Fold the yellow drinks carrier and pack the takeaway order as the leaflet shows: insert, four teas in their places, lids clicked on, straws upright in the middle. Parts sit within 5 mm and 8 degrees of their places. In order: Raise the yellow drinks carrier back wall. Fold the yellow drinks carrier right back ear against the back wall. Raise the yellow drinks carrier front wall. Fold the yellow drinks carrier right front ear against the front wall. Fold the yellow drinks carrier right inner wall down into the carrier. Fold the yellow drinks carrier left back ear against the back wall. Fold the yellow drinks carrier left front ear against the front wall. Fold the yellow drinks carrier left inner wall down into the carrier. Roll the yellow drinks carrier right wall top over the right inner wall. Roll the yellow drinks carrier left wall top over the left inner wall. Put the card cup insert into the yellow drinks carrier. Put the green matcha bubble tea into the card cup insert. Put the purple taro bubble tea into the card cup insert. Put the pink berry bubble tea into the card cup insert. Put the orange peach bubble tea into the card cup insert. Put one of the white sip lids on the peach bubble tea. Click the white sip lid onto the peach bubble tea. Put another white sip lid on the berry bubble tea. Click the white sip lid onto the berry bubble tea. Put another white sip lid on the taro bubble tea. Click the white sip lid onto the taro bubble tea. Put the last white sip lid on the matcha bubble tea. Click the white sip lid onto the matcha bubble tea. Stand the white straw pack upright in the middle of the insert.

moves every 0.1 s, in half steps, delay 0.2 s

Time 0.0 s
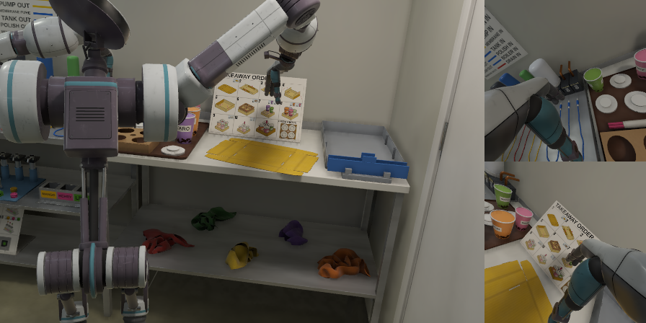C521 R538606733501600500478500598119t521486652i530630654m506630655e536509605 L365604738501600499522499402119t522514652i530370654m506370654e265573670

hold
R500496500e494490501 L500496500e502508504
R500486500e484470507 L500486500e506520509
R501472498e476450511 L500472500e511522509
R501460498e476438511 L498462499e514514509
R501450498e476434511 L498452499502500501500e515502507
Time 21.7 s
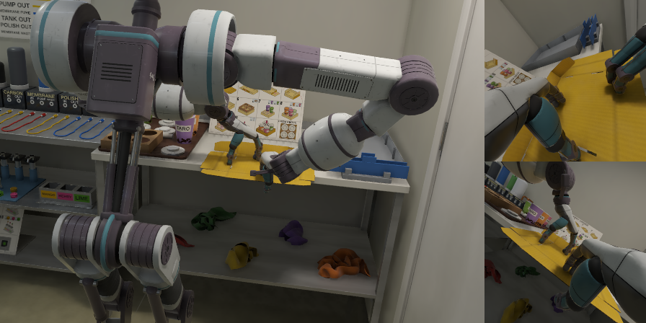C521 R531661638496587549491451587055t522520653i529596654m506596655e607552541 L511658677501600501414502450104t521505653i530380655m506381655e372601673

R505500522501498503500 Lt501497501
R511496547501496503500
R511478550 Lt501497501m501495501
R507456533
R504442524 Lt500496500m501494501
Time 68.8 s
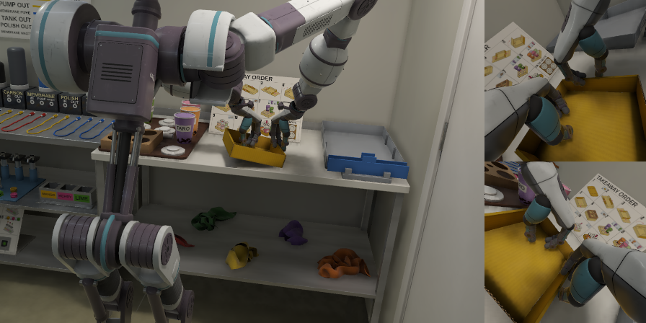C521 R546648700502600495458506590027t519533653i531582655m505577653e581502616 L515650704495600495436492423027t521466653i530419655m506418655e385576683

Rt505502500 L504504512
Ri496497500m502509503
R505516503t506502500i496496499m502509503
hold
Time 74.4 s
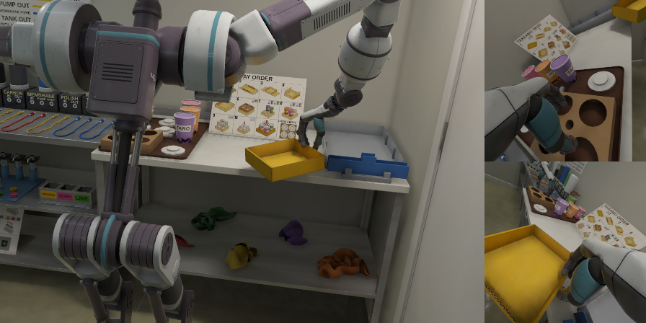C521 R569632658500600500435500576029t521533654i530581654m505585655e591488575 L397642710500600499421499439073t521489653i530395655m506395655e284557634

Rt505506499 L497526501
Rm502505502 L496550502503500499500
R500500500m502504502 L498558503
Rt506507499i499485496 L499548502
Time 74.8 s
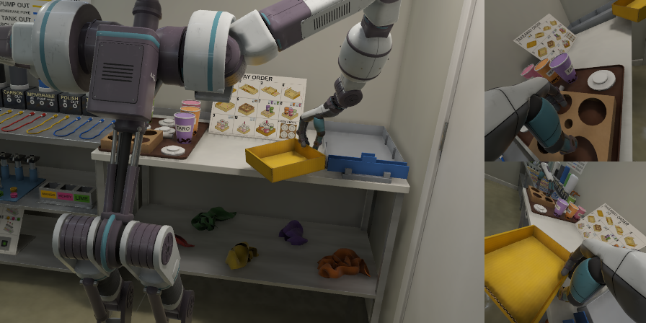C521 R569632658500600500435500576029t520533653i530581654m505584655e591487575 L397645711500600499421499439073t521489653i530395655m506395655e285557634

Rm502504501 L500528500
Ri499486496m502503501
Ri498487496
Rm502503501 Lt500496500i500502500m500502500
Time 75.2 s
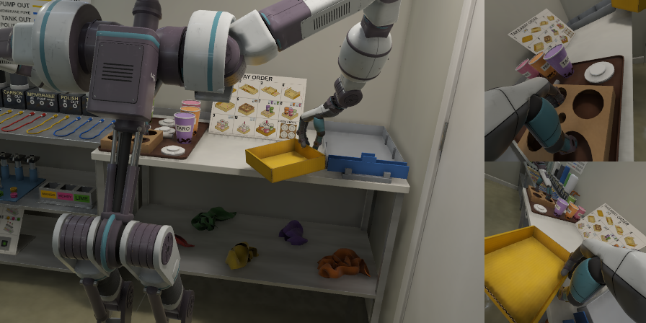C521 R569632658500600500435500576028t521534653i530580655m506583655e591487575 L397653711500600500421500439073t521489653i530395655m506395655e286561635

Rt506507498i498488496 Lt500493500i500505500m500505500
L499500502i500509500m500509500
Ri498489496 Lt500495500i500505500m500505500
Rt506507499m502503501 Lt500496500i500505500m500505500
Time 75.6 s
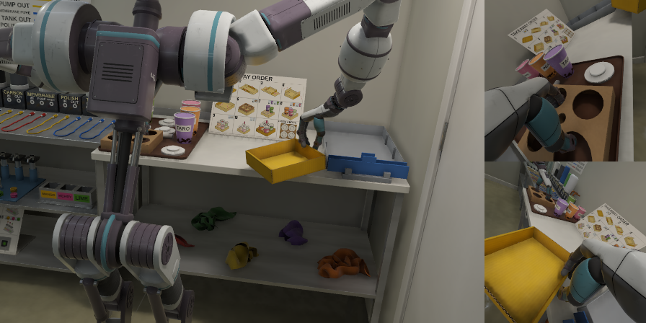C521 R569632658500600500435500576027t521534653i530580654m506583655e591487575 L397653711500600501421500439066t521484653i530398655m506398655e286561635

Rm502502501 Li500504500m500504500
Ri498490496 Lt500497500
Rt507507499 Lt500497500i500503500
Ri498490497 Lt501487499i500508499m500504499
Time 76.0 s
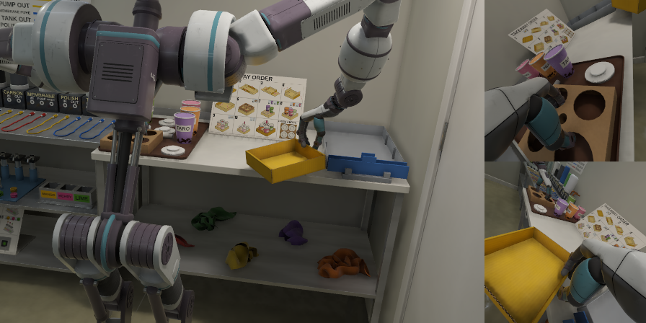C521 R569632658500600500435500576027t521534653i530580654m506583655e591487575 L397653711500600501421500439054t521480653i530405655m506405655e286561635

Ri498490497 Lt502479496i500514497m500507498
Rt506507499i498491497m503501500 Lt500502500i500499500m500499500
Lt499509501i500493501
Ri498491497 Lt499513502i500491502
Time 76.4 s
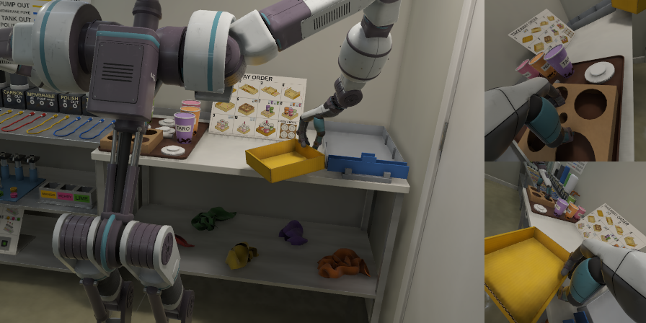C521 R569632658500600500435500576027t522534653i530580654m506583655e591487575 L397653711500600500421500439035t523467651i530414653m506410654e286561635

Lt499506501i500496500
Rm502500500 Lt500501500i500499500
L501496498i500501500
Ri497492498 L503472495499498502500t500498500e499482502
Rm502499501 L510446488
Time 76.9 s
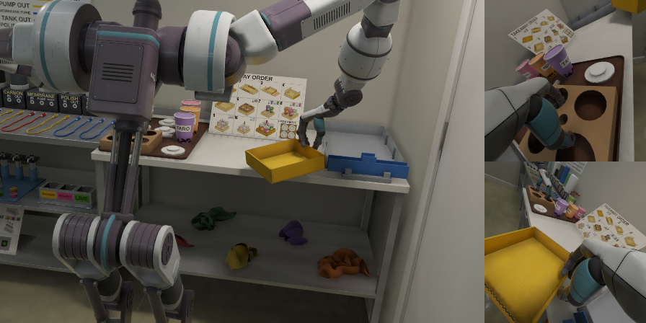C521 R569632658500600500435500576027t522535653i530581654m506583654e591487575 L397653711500600501421500439053t521480653i530405655m506406654e286561635

L529434466500496500500
L546444439498496499500
L559456421501494498500
Ri498492498m503498500 L563470415501494498500
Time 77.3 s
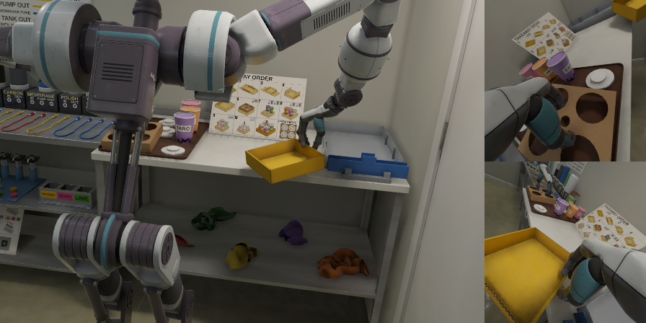C521 R569632658500600500435500576027t522535653i530581655m506583655e591487575 L399645708500600500422500438052t521478653i530406655m506406654e285558634

Rt505506500 L567480412501494498500
Rm503498499 L567482412501494498500e518514521
Ri497493497 L567482412501494498500e522514528
Rt506506499i497494498m502498499 L565480411500492500500e527516536
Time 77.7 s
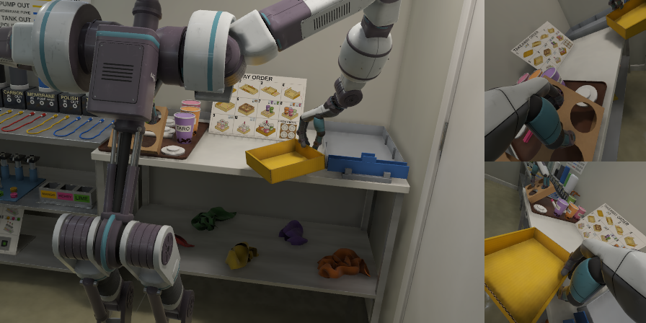C521 R569632658500600500435500576027t522534653i530581655m506583655e591488575 L410638693500600501424501435051t521478653i530406655m506406655e285559635

L565482411500492500500
L566480414501494498500
Rt505505498 L554488433498496499500
Rt504504498m502503501 L530494467
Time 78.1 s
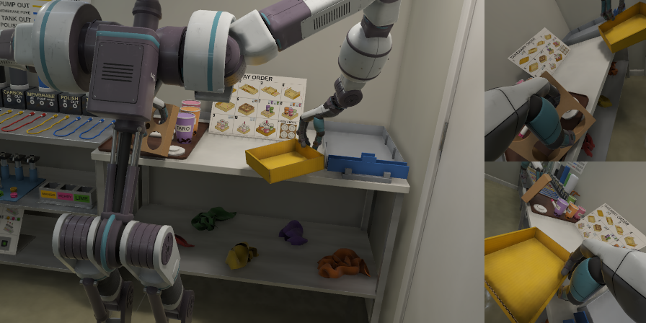C521 R569632658500600500435500576025t522535654i529582655m506579653e591487575 L425633673501600502428502430051t521478653i530406655m506406655e291563641

Rm502504502
Rt502503499i498492497m502505502
Rm502506503
Rt502503500i499492497m502507503
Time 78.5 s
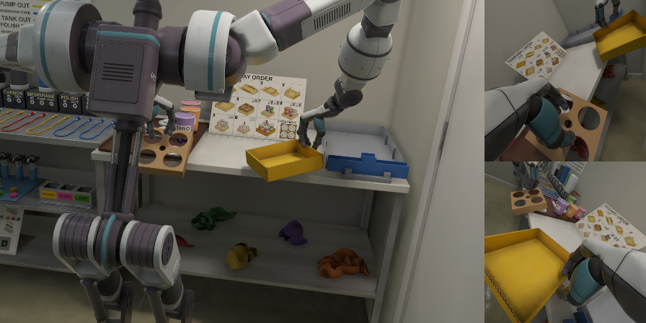C521 R569632658500600500435500576024t523536653i529582655m506578653e591487575 L432632664501600502430502429051t521478653i530406655m506406655e297567647

Rt502502500m502508503
Rt502502500m501508503
Rt501501500m501509503
hold
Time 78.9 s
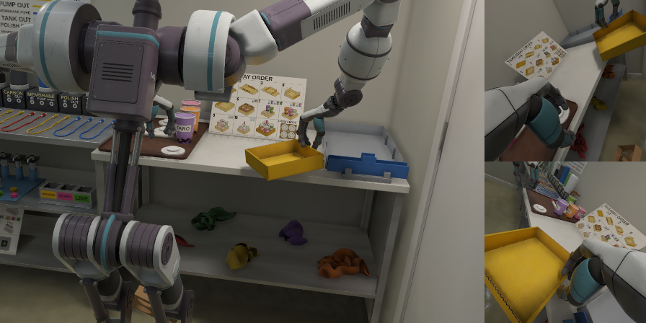C521 R569632658500600500435500576024t523536653i530583654m507578653e591487575 L432632664501600501430502429051t521478653i530406655m506406654e297567647

Rm501509504
Rt502500501i498490498m501510504
hold
Rt502499500i498490497m500510503
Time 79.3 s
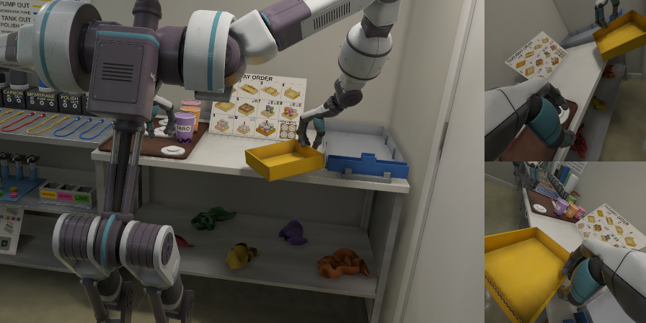C521 R569632658500600500435500576025t522536653i530583655m506579654e591487575 L432632664501600501430502429051t521478653i530406655m506406654e297567647

Rt502499500
Rt502498500i499490497m500510503
Ri499490497
hold
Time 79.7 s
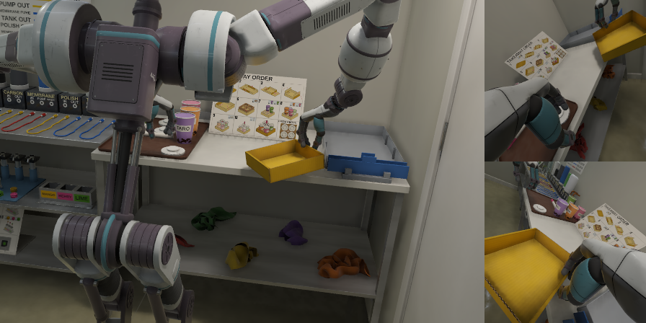C521 R569632658500600500435500576026t521536653i529582655m506581655e591487575 L432632664501600501430502429051t521478653i530406655m506406654e297567647

Rm501510502
hold
Rt503499500
Ri499491498
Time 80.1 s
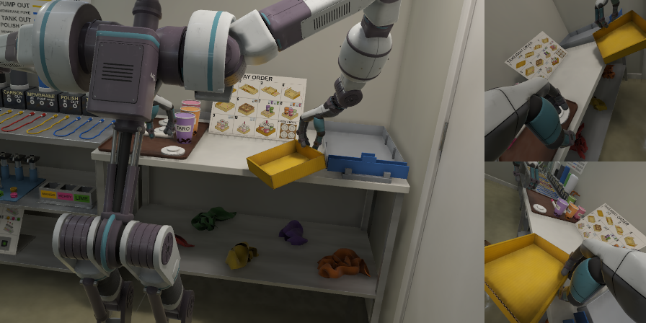C521 R569632658500600500435500576027t521534653i530581654m506582655e591487575 L432632664501600501430502429051t521478653i530406655m506406654e297567647

Rm501508502
hold
Rt504500500m501507501
Ri499492498
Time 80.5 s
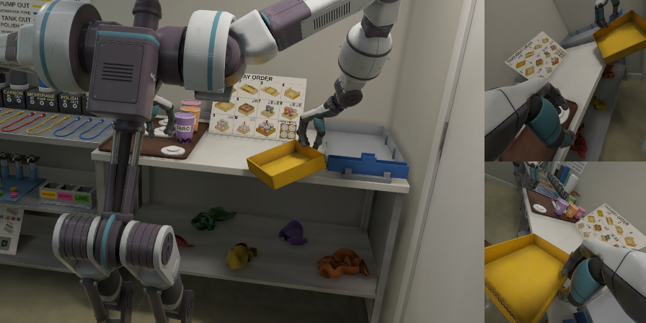C521 R569632658500600500435500576028t520534653i530581654m506583655e591487575 L432632664501600501430502429051t521478653i530406655m506406654e297567647

Ri499493498m501506501
hold
hold
R503496514498504503500t504501501i498494499m501505502
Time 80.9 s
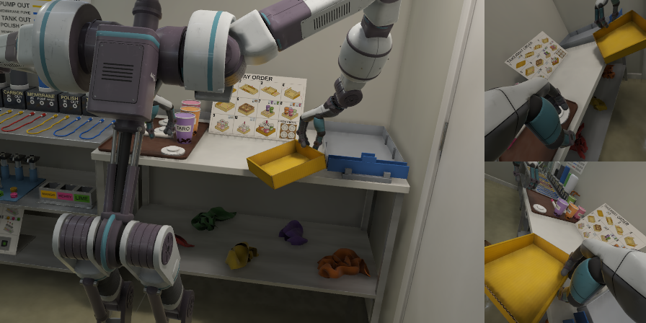C521 R569632658500600500435500576028t521533653i530580654m506584655e591487575 L432632664501600501430502429051t521478653i530406655m506406654e297567647

R506492528496508507500
R509494541496510510500i498494498m501504501
R506498546497514508500t505501500
R506500551498516506500i499494498m501503501
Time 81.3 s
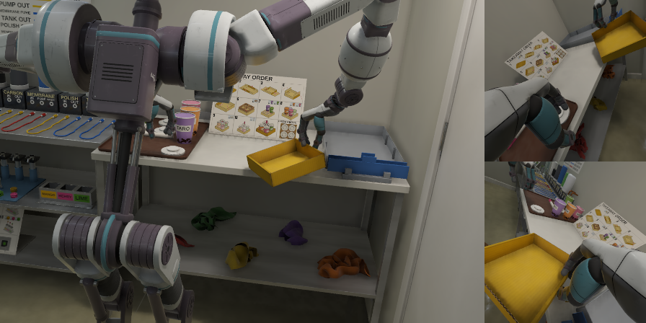C521 R569631661498600499437499577028t521534654i530581655m506584655e590487577 L432632664501600501430502429051t521478653i530406655m506406654e297567647

R502500553500518504500i499495498
R495504553499520502500
R484508556500526500500t504502500m501503501
R475510558502530497500
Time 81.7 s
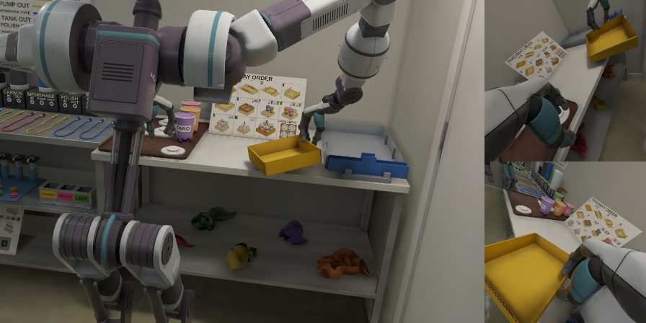C521 R570631671493600498445498584028t522534654i530581654m506583655e590489584 L432632664501600501430502429051t521478653i530406655m506406654e297567647

R470512559503532495500t503502500i499495499m501502501
R469516554502530494500
R466524547502528494500
R467534538503524492500t502501499m502501500
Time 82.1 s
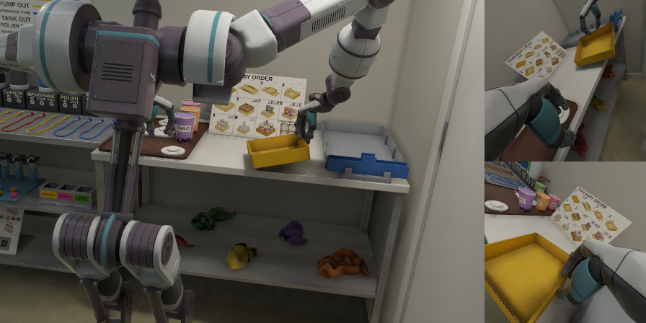C521 R566633683494600499462499593028t522534654i530581654m506583655e589492590 L432632664501600501430502429051t521478653i530406655m506406654e297567647

R470542528503520492500i498496499
R482542517502514494500
R490540508500508496500m501501500
R494536501501504498500t502502500
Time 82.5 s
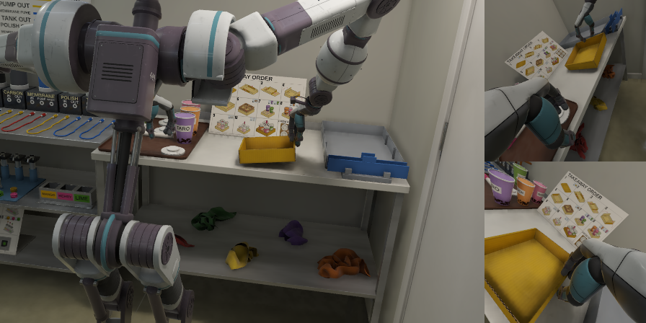C521 R559640691498600500479500598028t522534653i530581654m506583655e591500595 L432632665501600501430502429051t521478653i530406655m506406654e297567647

R496534500
R500522500t501501500
R502518497t500501500i500499500m500504502
Rt500501500
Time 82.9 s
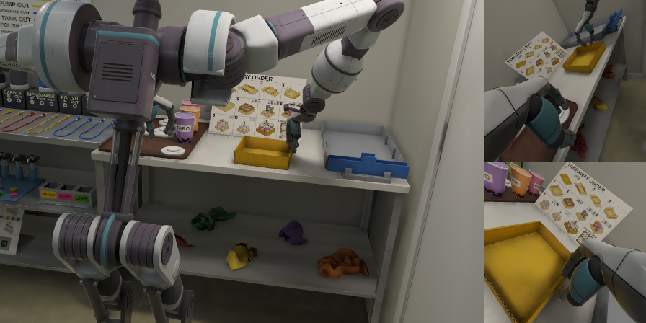C521 R557646693500600500483500599025t523534653i529579654m507580653e594508596 L432632664501600501430502429051t521478653i530406655m506406654e297567647

Rt500501500i500500501m500505503
R502514497i500501500
R501506498m500506503
R501496498i500502500m500506503
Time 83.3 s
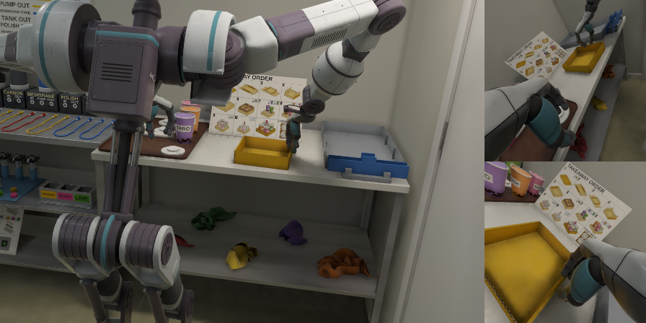C521 R557646693500600501483499599024t522535653i529579654m506579653e595510595 L432632664501600501430502429051t521478653i530406655m506406654e297567647

R500486500t500500501m500506503
R499474502498500499500t500499500m500505502
R497466501t499499500m500502500
R497462501m500497499
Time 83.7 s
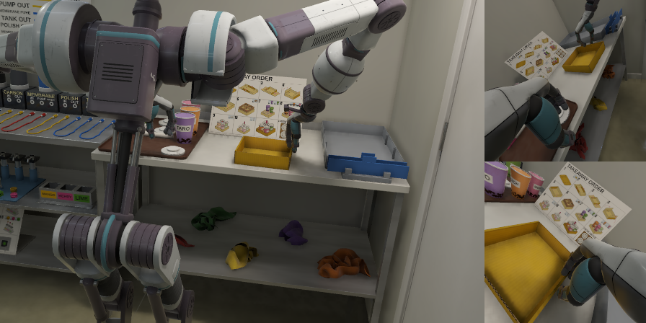C521 R558646692500600501483499599027t522535653i530582654m506583655e594508595 L432632664501600501430502429051t521478653i530406655m506406654e297567647

R500476500m500496498
R502490501 L500500500
Rm500498499
hold
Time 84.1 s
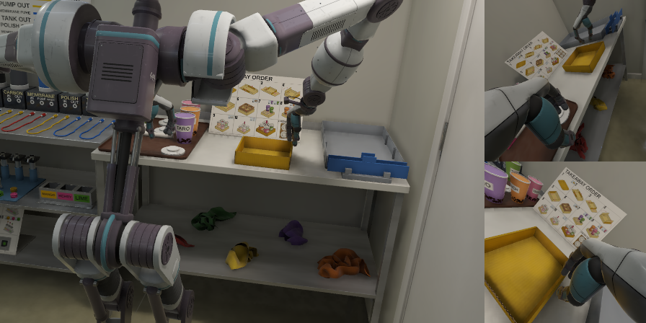C521 R557639693500600500483500599028t521534653i529581654m506584656e591501595 L432632664501600501430502429051t521478653i530406655m506406654e297567647

hold
hold
R499480497t500496500i500504500m500504500 L493536493t500497500i500504500m500504500
R500462496t500498500i500502500m500502500 L482574487t500495499i500504499m500502499e486530477
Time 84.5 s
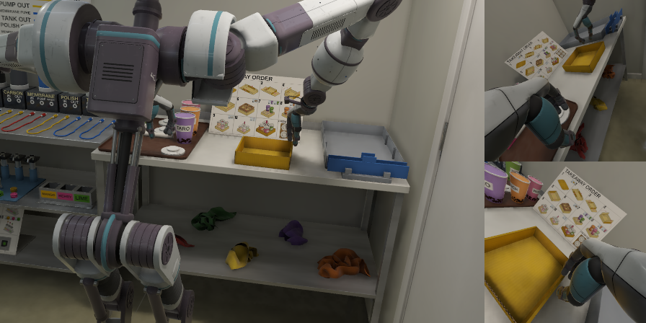C521 R558639693500600500483500599027t521534653i529581654m506582655e591500596 L432632664501600501430502429051t521478653i530406655m506406654e297567647

R499450494t500495500i500505500m500505500 L468592480t501481497i500513498m500506499e475536461
R497452493t500499500i500502500m500501500 L454588476t500499500i500502500m500502500e467528448
R499452494500498500500t500496500i500505500m500504500 L439584469t500498500i500502500e454520433
R502454494502498501500t500499500i500501500m500501500 L431580463502502501500t500507502i500496501m500501501e446512424
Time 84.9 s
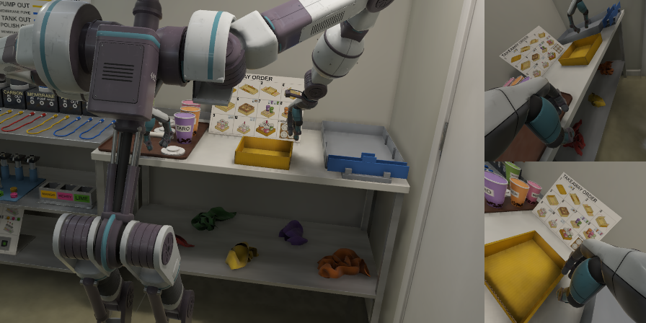C521 R558631692500600500483500599034t521531653i530585654m506586655e589494594 L428646662501600501430502429034t522467652i530414654m506410654e294572643

R504454493503496502500t500495500i500504500m500504500 L425578462e447504419
R504454493503494502500t500498500i500501500m500501500 L425578462502502501500e452498422
R505454496503492502500t500495500i500504500m500504500 L425580465502502501500e458494428
R506456494505492503500t500493500i500506500m500507500 L424582466502504501500e463492434
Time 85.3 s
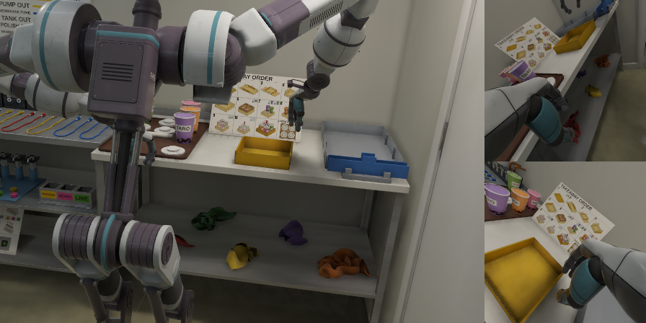C521 R558622690499600503481497598041t521528653i530589654m506589655e585486590 L414662655501600502429502430040t522472654i530412655m506411655e284575628

R508454498508490503500t501490500i500510500m500510500 L424580466501504503500
R510456495508490505500t501489500i500511500m500511500 L425582465502504504500
R510452495508490505500t500490500i500510500m500510500 L427580466502504504500
R509454494508488505500t500493500 L428582464502504504500
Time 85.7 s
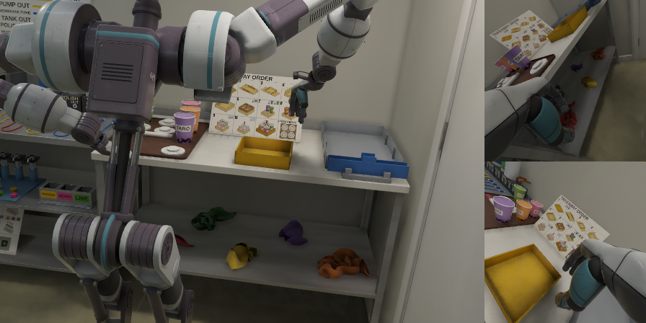C521 R559612690497600507475492596057t521519653i530597654m506597655e584480584 L398679648499600503427502431041t522473654i530412655m506412655e277573615

R508454495510488504500 L429582462501504503500
R508456498510488504500 L435584457502504501500
R509456496510488504500 L442584454503504502500
R509454496508488505500 L449586449502506504500e501522484
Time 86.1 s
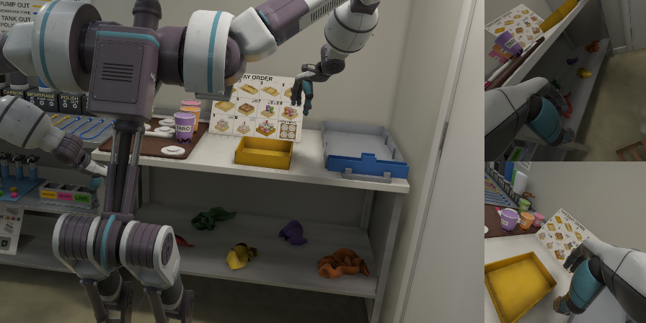C521 R561602689493599514468485593073t521511653i530605654m506605655e584477576 L384695640498600505425501434041t522473654i530412655m506412655e273573605

R510454495508488505500e505498465 L459586446502506504500e505530492
R509454496508488505500e505500465 L464588442502504504500e508538491
R510456495510488504500e504500467 L468590435502504504500e510546488
R509456496510488504500e501498472 L471590434502504504500e513550487
